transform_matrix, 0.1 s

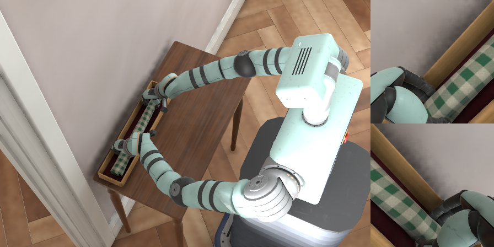R 613 -112 23, -4 0 -100, 100 3 -4, 20, tips 13 23 104, 18 56 105, 4 55 105. L 608 116 25, -3 1 -100, -100 -2 3, 27, tips 13 -19 104, 18 -58 106, 3 -59 105. Base. Camera 7 743 1797, 23 -42 -88, -90 -44 -2
right matrix: -0.026 0.999 -0.042 0.613 1.000 0.025 -0.001 -0.112 0.000 -0.042 -0.999 0.023; gripper: 0.020; thumb: 0.013 0.023 0.104; index: 0.018 0.056 0.105; middle: 0.004 0.055 0.105
left matrix: 0.021 -0.999 -0.029 0.608 -1.000 -0.022 0.005 0.116 -0.006 0.029 -1.000 0.025; gripper: 0.027; thumb: 0.013 -0.019 0.104; index: 0.018 -0.058 0.106; middle: 0.003 -0.059 0.105
base: 0.000 0.000 0.000

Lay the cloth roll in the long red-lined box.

right matrix: -0.026 0.999 -0.041 0.612 1.000 0.026 -0.001 -0.112 0.000 -0.041 -0.999 0.021; gripper: 0.005; thumb: 0.014 0.033 0.102; index: 0.018 0.049 0.104; middle: 0.004 0.053 0.104
left matrix: 0.022 -0.999 -0.029 0.606 -1.000 -0.022 0.006 0.116 -0.006 0.029 -1.000 0.022; gripper: 0.013; thumb: 0.014 -0.031 0.102; index: 0.018 -0.050 0.104; middle: 0.003 -0.056 0.104
